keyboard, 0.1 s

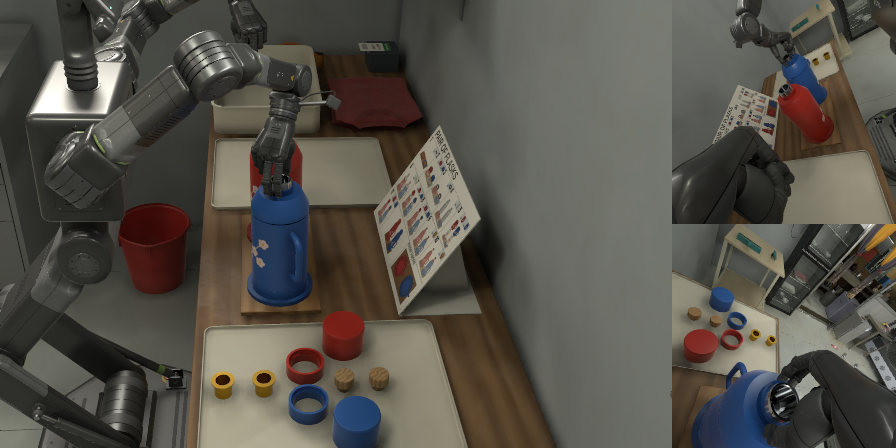R -84 889 1435, 0 100 -1, -31 -1 -95, 50, tips 15 13 124, 25 78 125, 6 78 125, -10 43 56, -22 42 51. L -202 810 1922, 0 100 -1, -51 0 86, 0, tips 21 -44 81, 17 -46 124, 6 -43 74, -10 -40 67, -22 -38 60. Base. Camera 1181, 2 57 82, 100 -4 0

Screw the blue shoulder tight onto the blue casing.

R> x15
